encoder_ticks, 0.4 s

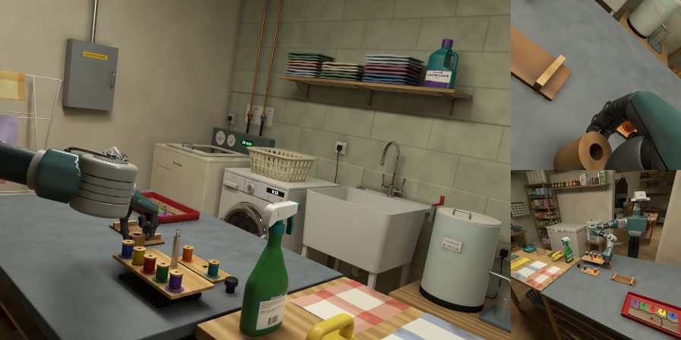R joints 81 48 -89 112 48 -73 71, 565 -115 66, 0 0 -100, 100 -2 0, 37, tips 15 20 124, 23 72 125, 6 73 125, -10 40 64, -21 39 57. Torso joints 680. Base. Camera -59 -1075 454, 73 67 -15, 68 -72 15
2972,2593,1033,3319,2589,1221,2859,37,15,20,124,23,72,125,6,73,125,-10,40,64,-21,39,57,680,0,0,2048

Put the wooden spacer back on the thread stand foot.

2990,2595,1046,3324,2613,1204,2847,22,16,32,122,23,67,124,6,67,124,-10,40,59,-21,39,54,680,0,0,2048
